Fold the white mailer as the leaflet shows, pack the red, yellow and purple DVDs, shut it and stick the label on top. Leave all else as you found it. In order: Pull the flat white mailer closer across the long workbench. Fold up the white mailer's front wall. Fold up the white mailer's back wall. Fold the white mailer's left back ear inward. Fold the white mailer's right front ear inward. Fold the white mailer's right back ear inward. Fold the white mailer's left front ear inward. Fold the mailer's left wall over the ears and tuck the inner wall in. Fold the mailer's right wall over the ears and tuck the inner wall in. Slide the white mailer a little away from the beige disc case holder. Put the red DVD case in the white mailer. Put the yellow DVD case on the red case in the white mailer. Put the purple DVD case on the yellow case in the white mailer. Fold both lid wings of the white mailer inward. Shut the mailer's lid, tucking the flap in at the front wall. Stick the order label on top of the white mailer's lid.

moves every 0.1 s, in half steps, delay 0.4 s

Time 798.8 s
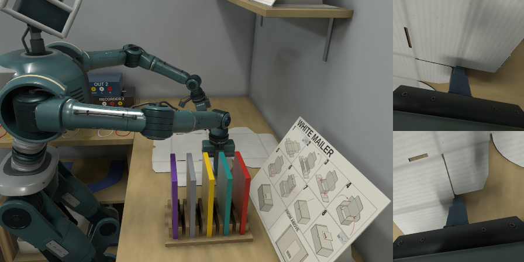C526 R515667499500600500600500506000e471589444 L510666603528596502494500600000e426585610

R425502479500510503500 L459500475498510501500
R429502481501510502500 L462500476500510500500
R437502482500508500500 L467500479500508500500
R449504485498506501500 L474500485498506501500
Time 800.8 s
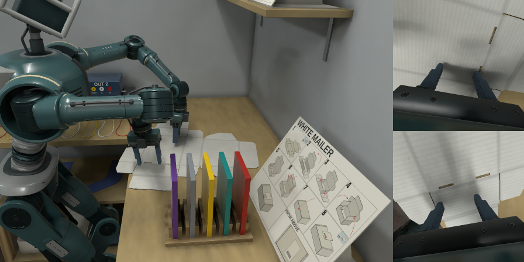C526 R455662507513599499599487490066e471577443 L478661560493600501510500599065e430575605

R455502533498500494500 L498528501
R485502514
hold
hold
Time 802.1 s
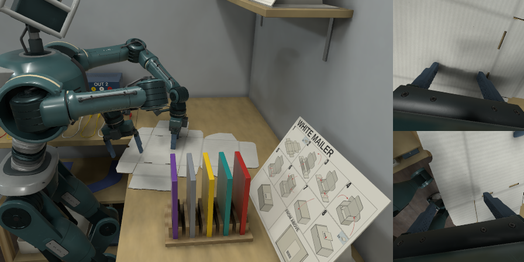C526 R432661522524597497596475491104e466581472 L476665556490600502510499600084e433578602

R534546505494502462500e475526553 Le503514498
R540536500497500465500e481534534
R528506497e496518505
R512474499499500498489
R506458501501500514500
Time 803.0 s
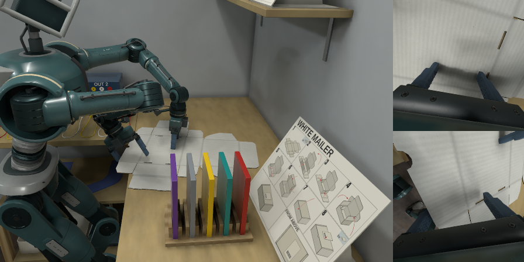C526 R439666523548588495587452491104e462585479 L476665556490600502510499600084e433578602

R518496501505502526476
R520502500503502525500
R520506500502502523476
R520510500502500523500
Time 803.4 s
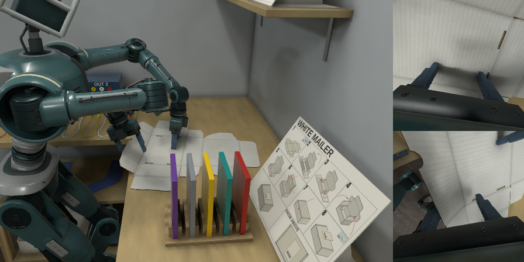C526 R439660523531595496594468491069e467581470 L477665556491600502508499600084e433578602

R517510500503500525476
R514510499503502520500
R510508500500502513479
R506506501
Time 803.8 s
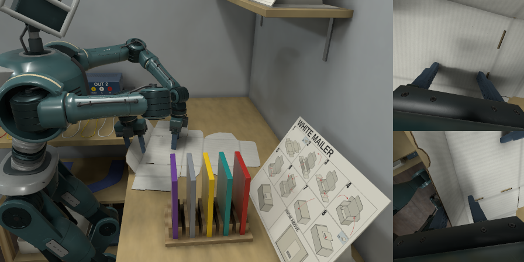C526 R441659523514599499598486490037e469583461 L477665556491600502508499600084e433578602

R497504502501500504500
hold
R493504500
hold
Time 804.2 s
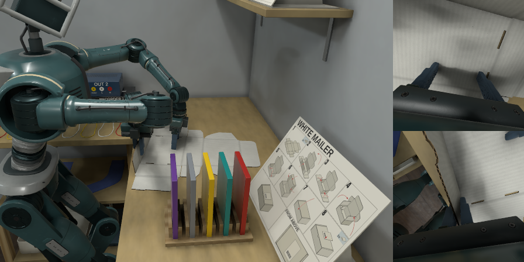C526 R443660522502600500599498490010e470586455 L477665556491600502508499600084e433578602

hold
L505502524494502502494
L513476545488502504486
L524460562482502503500e467488537
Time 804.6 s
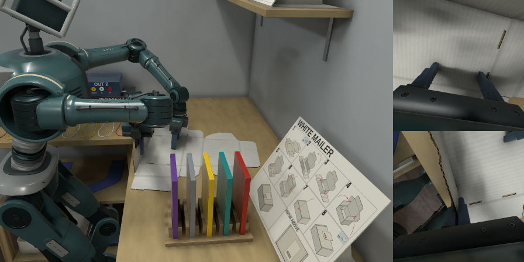C526 R444660523502600499600498491003e470586456 L477665556491600502509499600084e433578602

R494502499 L527454557477502502487
R486496501504502502500 L530460567475500506500
R477486502507500502500 L531462582470498510488
R467474502508500501500 L525462588468498514500
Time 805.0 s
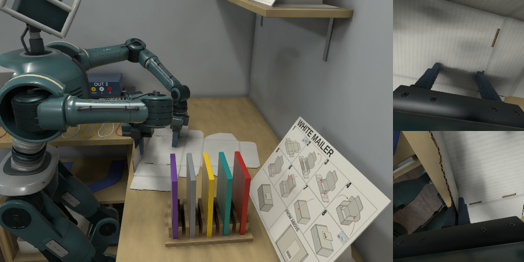C526 R444660523501600500600499491003e470586455 L478664560489599499509502600072e431578605

R460468503510500500500 L520458585466498515500
R454466505510500500500e501480502 L510460570465498516500
R451468504511500502500 L498470558464496519507
R454470505510500500500 L485500544465498521500
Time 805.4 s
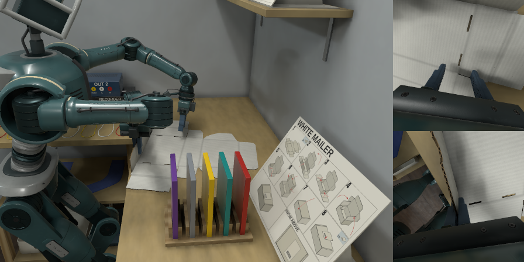C526 R441659523501600501599499490003e470586455 L483655574485597480509521597050e425579611

R460478503508500501500 L475530526469500523500
R472486503 L472540496478500517500
R484494502 L477534469488500507500
R491500502 L483520458
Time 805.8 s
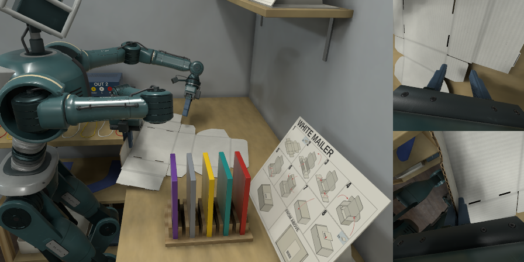C526 R432652523502600508599499489003e470582456 L485646589474586456503547588054e426583610

R494506502 L491506457501502502500
R497518502498498501500 L499488466510508503500
R500530503494500502500 L507480472518516504488e522472479
R501536502492500503500 L508490474526520505500e531470467
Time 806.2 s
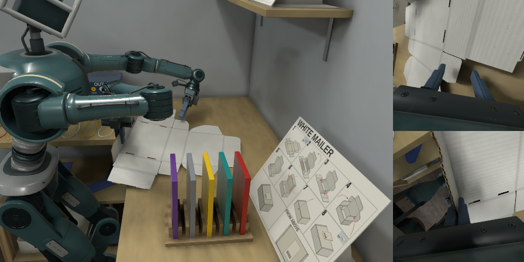C526 R426649523501599511599500489003e470581458 L481652590466574442496561579056e428592607

R501538502492498503500 L504508472534520509479e536480458
R500532503492496503500 L501520472540516510500e537486455
R500526503494496502500 L500522473541514512487
R500520503 L501520477543510511500
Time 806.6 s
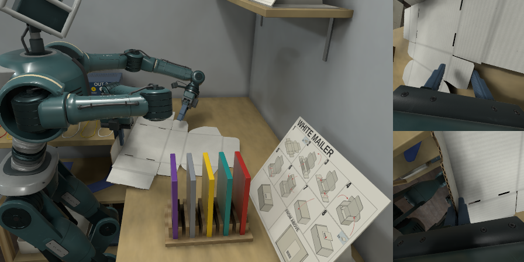C526 R425652524501600509599500489003e469583460 L479651582461576448500556583055e428589607

R500516503498498501500 L501520482543506511488
R500510503 L502516486542504513500
R500508503 L502514489540502513485
L502510493526502508500
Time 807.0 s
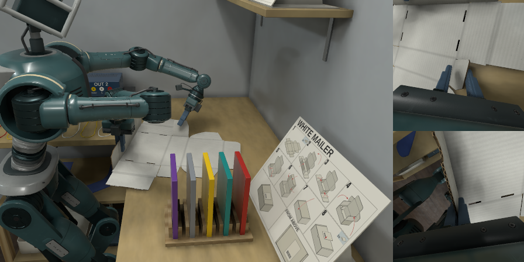C526 R426658524500600502599500489003e468586464 L480653577452583472507536593030e436586598

L502510506
R496506498502498503500
hold
hold
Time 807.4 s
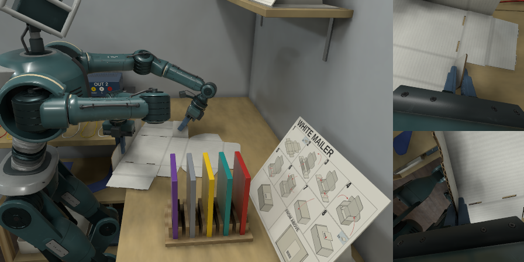C526 R426660524500600500599500489003e468587465 L480656573442582502510505599007e443587586

L496506515504498482500
Re503506490 L492500516502496466500e460444584
R496506498 L488496514500496453500e444434599
R499504498 L488494511497498450500e435440593
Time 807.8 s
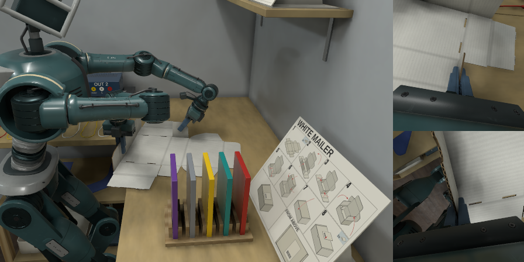C526 R426660525501600500599499489003e468587465 L480656571441581505511502599002e443587584

R505504496 L492492509495498446500
R512504496 L498492507495498446500
R519504496 L505492504495500446500
R525504494 L511494502495500446500
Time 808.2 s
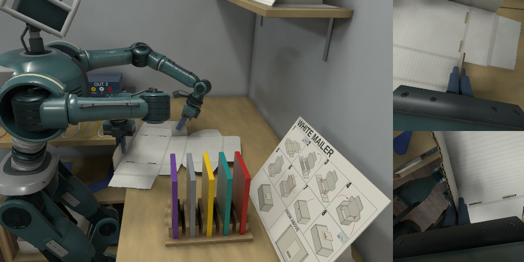C526 R426660525501600500600499491003e468587465 L479656572452588504510501599002e437579596

R531504492 L514496502495500446500
R534504492 L517496502494498445500
R535504494 L517498502494498448500
R535504494 L517500502494500448500
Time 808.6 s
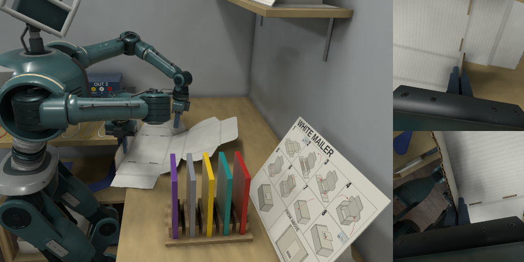C526 R428660525500600501600500491003e469587463 L477654573490599501510500599002e424571611

R534504492 L516502501494500448500e448520534
R532504493 L513504500494498448500
R525504494 L508506501494498448500
R521504495 L502508503494500448500
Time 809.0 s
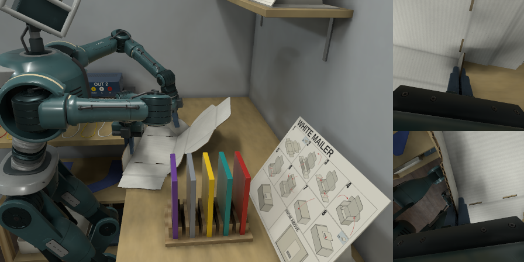C526 R435660524500600501600500491003e470587459 L479653573525597498510499599002e413572620

R515504496 L498510504493500450500
R510504497 L495510506493498450500
L495512506493498450500
L498510507493498450500
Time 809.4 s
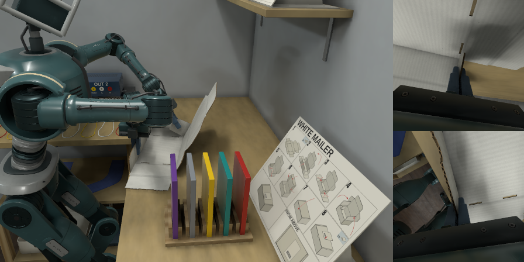C526 R440660523499600501600501491003e470586456 L481654573554584495510499599002e403578626

L499506506494498465500
L500502507497498482500
hold
hold
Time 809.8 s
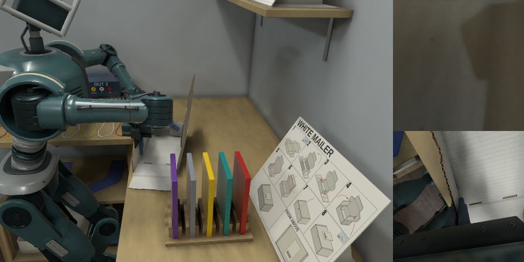C526 R443660523499600501600501491003e470586455 L480656573580560492511499599002e392591629

R501500502501500502500
hold
hold
hold
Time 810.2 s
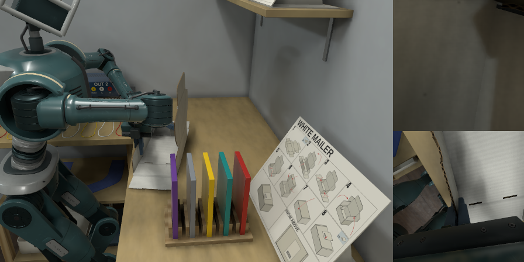C526 R443660523502600501600498491003e470586455 L480657573588547491511500599002e389595629

hold
R500500500501500502510 L502508506498500491500
R499500496500502503507 L501508504499500496500
R497502465498504504500 L501508504
R493504430
R494504415500502503500
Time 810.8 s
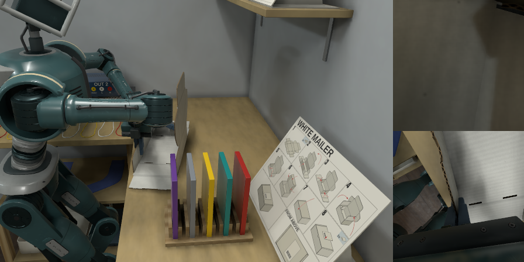C526 R444660523502600501600498491003e470585456 L480657573588547491510500599002e389595629

R493502423501502502491
R495500454
hold
hold
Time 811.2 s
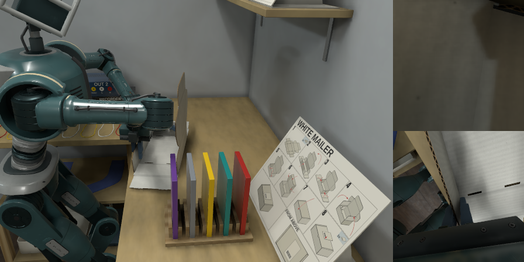C526 R442661513501600500599499489009e471585449 L480657573588547491511499599002e389595629

R494504489496494505500
R504504489496466505500
R516504491495436506500
R521504495495422506500
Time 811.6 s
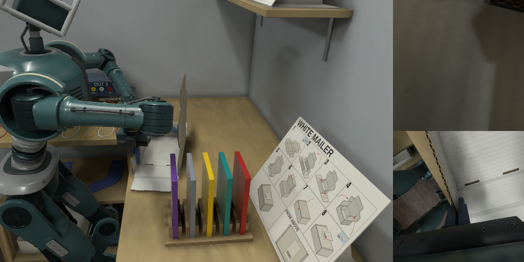C526 R443660507503600501599498488003e471584440 L479658571586549490511500599002e390595629

R522504499495418506500
R522504503495416504500e500486503
R522504509495416504500e500486510
R521502515495416504500e501490514
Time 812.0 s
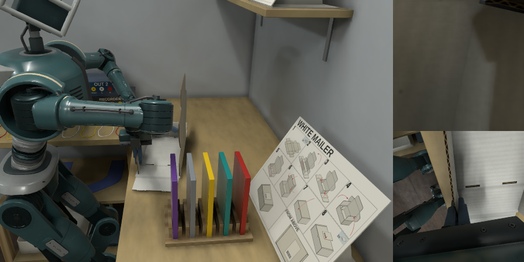C526 R445660506503600501599497510002e472583440 L479658571587549491511500599002e390595629

R519502519495418504500e500496517
R516502525497418502500e501498522
R513502528497420502500e499500526
R509502533498420501500e500498527
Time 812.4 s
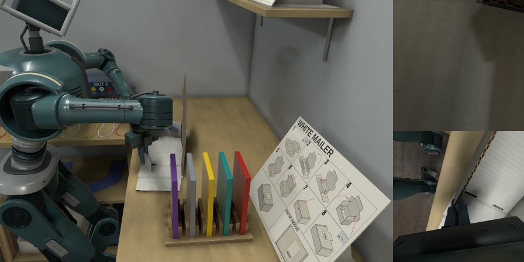C526 R450661508502600501573498569002e472580440 L479658572587549492509500600002e390595629

R507496532500426503512e499498523
R503468525501460502500e500482510
R502436513505500504526e499466488
R502422499508528501500
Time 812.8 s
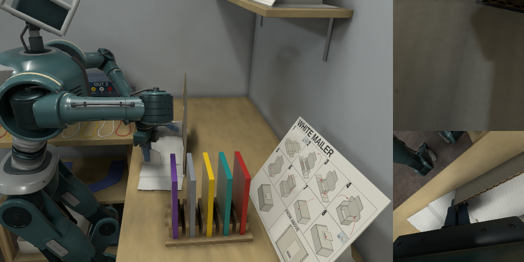C526 R453661511501600500529500596002e472579444 L480657574587548493509499600002e390595629

R500426487513542500520
R501444472518554501500
R502464456522560506514
R506480444523562508500
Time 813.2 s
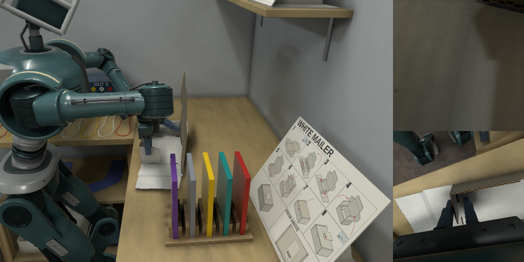C526 R453653515500600502502498600026e471576446 L480657573588547490511500599002e389594629

R508486440526562508515
R512494439528560511500
R519500439531558515517
R531508437534556515500
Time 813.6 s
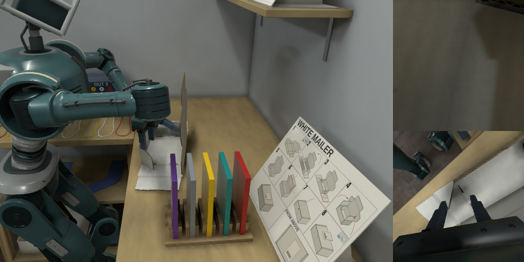C526 R454643510501599512535488593050e470570432 L480657573588547490511499599002e389595629

R541514437533554518519e422530381
R548522447528550521500
R553530464521548522522
R554550482512544523500
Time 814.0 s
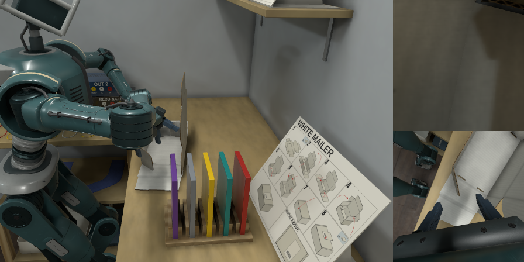C526 R457641496503594534575475561078e463575407 L480657573588547490511499599002e389595629

R549566499505538521500
R531570522501522512500
R509560536501508504500
R480538537500504503500
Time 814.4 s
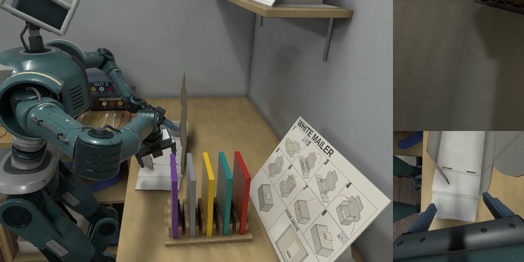C526 R465645487505587549593478529102e449581388 L480657573588547490511499599002e389594629

R457516529498508504496
R445502530493514508500
R449496535488520511484e533500545
R467492537480524513500e545494564
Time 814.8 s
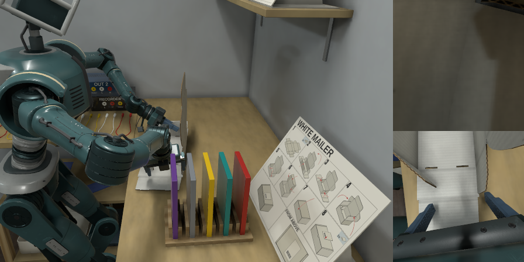C526 R471658490505587550599488512109e453588393 L480657573588547491511499599002e389594629

R487490532472522513481e547488577
R501488532470518513500e544484587
R506488535470512510500e540478587
R509490548476506505500e533484592
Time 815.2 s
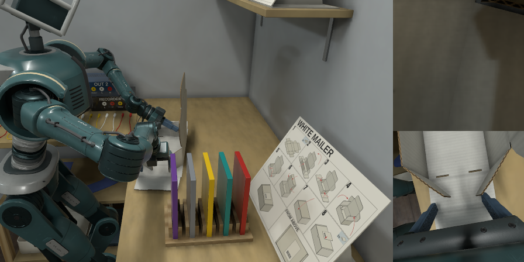C526 R461660497505590544600494500092e458590399 L480657573588547490512499599002e389595629

R509492563484502502500e526492593
R510500570496500501500e517502577
R511506572507500500503
R514516572522500496500
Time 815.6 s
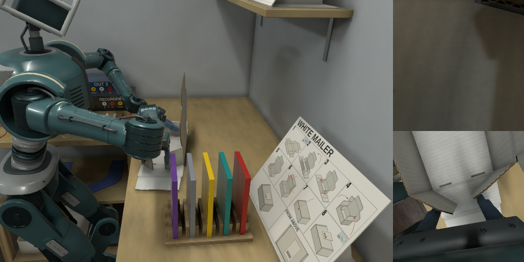C526 R461657504502597523599500489077e467587416 L480657573588547491511499599002e389595629

R512524563530498493490
R509518533516482485500 L503504500498498494500
R507508502494466475487
R504502489480458470500 L501504502
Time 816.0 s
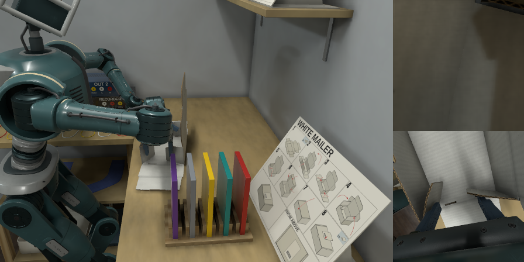C526 R463657518502598521599500489080e471587432 L480657573588547491511499599002e389595629

R505502486477456469497
R506502488477456472500
R506502491475454473500
R505502494474454475500e502466543
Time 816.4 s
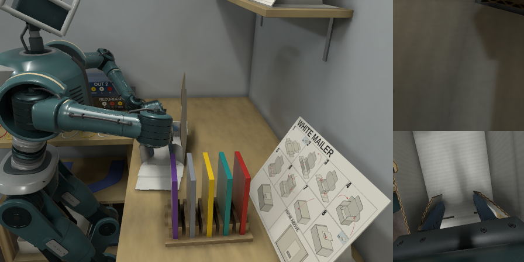C526 R464660523510596528599488505063e471590435 L480657573588547490511499599002e389595629

R505502496472456476500
R506502501472456476500
R504504502472456479505
R503504500470456480500
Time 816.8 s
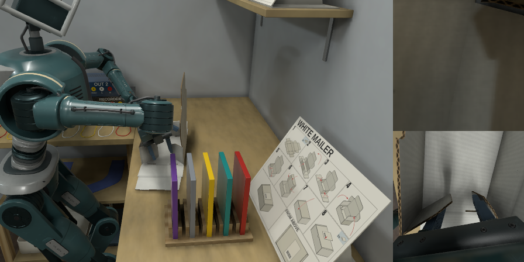C526 R465661521522596517588473539059e472584442 L480657573588547490511499599002e389595629

R504504499470456480508
R506504501469458481500
R504502502469458481507
R502502503466458481500
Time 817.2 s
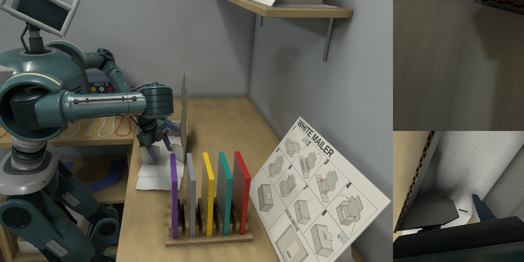C526 R466661521534594507565471570064e471578451 L480657573588547491511499599002e389595629

R502500503466460481500
R505500504467466479500
R506498501473474477485
R505500494484484482500
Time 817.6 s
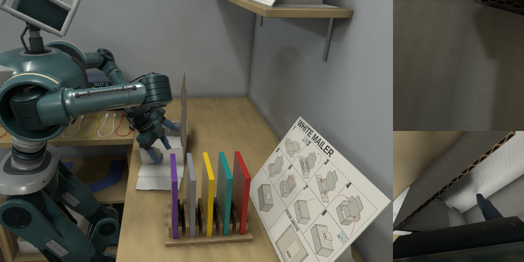C526 R467662521546589499536482592076e469574461 L480657573588547491511499599002e389595629

R504504485494494489470e500506503
R502506479500500493500e506512491
R502508479501502494472
R500508480
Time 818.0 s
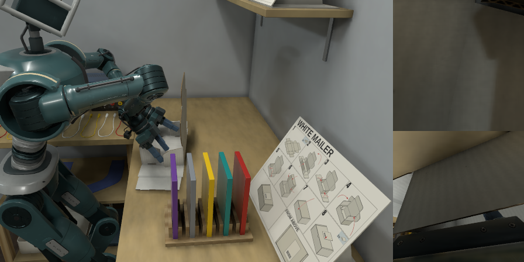C526 R468661521560580493512499599072e465571472 L480657573588547491511499599002e389595629

R499510478503500498475
R499510478
R499512478502500499478
R499512481
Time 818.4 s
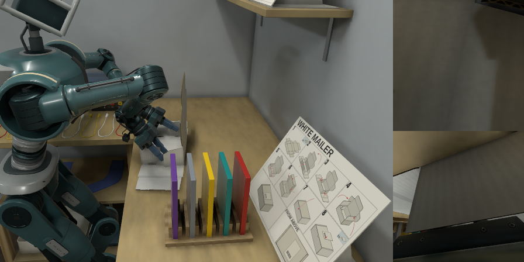C526 R468660518563577492511501599041e465572472 L480657573588547491511499599002e389595629

R498512487500500497500
R499512496
hold
hold
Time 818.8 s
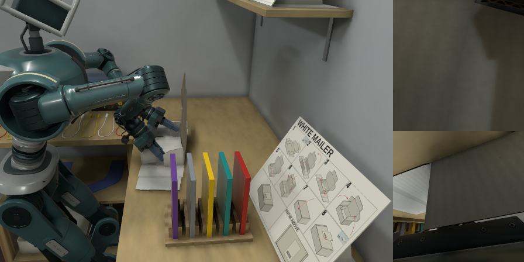C526 R468660514563577493511500599010e466571469 L480657573588547491511500599002e389595629

L503504500497498490500
R501512504499506498512 L501504502498498487500
hold
L503506500
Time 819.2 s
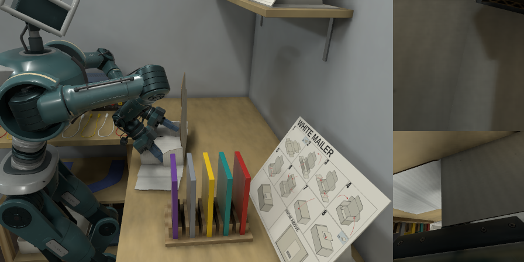C526 R468660512563577495509500600003e467570467 L480657573588547490511500599002e389595629

hold
R502506499499504498511
R493494498500498503500
R488480494500494507529
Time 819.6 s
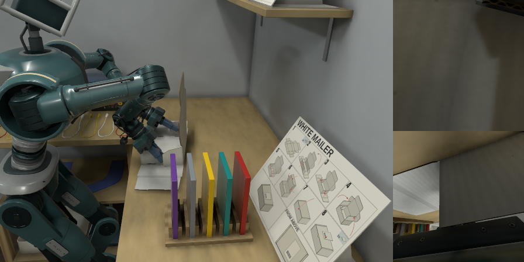C526 R467661512563578495509500600015e467570467 L479657573589545490511500599002e388595629

R487472492501492512500
R488476491501494512500
R494486492502496509500
R497496492500498507500
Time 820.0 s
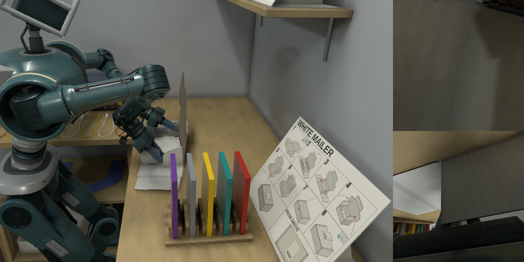C526 R467660512561579495507500600030e467570467 L479657573588546490511500599002e388595629

R501500494
hold
hold
hold
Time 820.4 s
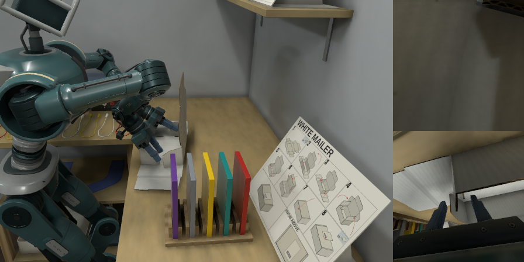C526 R465656510556583498503500600053e468565461 L479657573588545490512500599002e388595629

hold
hold
R498502501
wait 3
R500502497500500500520
R501502494
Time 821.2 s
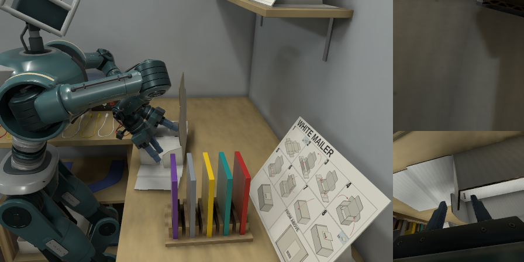C526 R464656510555584498503500600053e468565460 L479657573588545490512500599002e388595629

R500502490
R504502489
R522514493
R542526499500500500491
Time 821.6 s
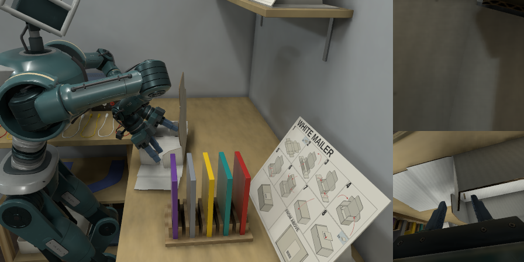C526 R464656509555584498503500600059e468565460 L479657573588545490512500599002e388595629

R542528503
R532520506500500497478
R519512509500500493500
R507506510498500491477
